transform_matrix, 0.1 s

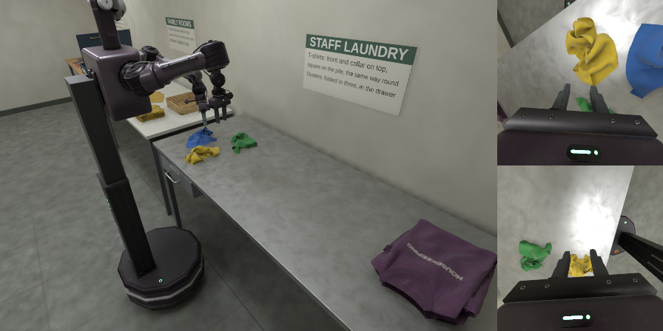R 447 -168 1115, 0 0 -100, -98 -19 0, 37. L 488 94 992, -14 -39 -91, 38 83 -41, 38. Base. Camera -256 -1347 1693, 50 68 -54, 79 -61 -4
right matrix: 0.188 -0.982 -0.004 0.447 -0.982 -0.188 -0.002 -0.168 0.001 0.004 -1.000 1.115; gripper: 0.037
left matrix: -0.915 0.378 -0.144 0.488 0.404 0.828 -0.390 0.094 -0.028 -0.414 -0.910 0.992; gripper: 0.038
base: 0.000 0.000 0.000

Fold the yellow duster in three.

right matrix: 0.188 -0.982 -0.004 0.447 -0.982 -0.188 -0.001 -0.168 0.000 0.004 -1.000 1.115
left matrix: -0.960 0.249 -0.127 0.500 0.280 0.849 -0.449 0.102 -0.004 -0.466 -0.885 0.973
